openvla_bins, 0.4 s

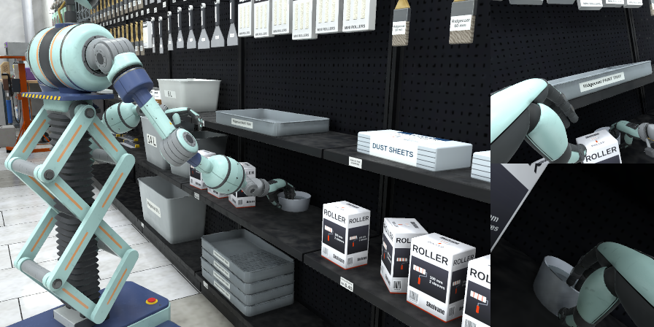R 146 143 1785, 43 72 55, 63 -67 38, 34, tips 15 22 124, 21 71 125, 4 71 125, -12 72 122. L -202 -132 1835, 59 80 -14, -81 57 -15, 34, tips 15 -22 124, 21 -71 126, 4 -71 125, -12 -72 121. Camera 1008, 0 -98 -21

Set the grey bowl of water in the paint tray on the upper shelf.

129 139 130 128 128 128 90 128 128 128 128 128 128 128 128 128 128 128 128 128 128 128 128 128 128 90 128 128 128 128 128 128 128 128 128 128 128 128
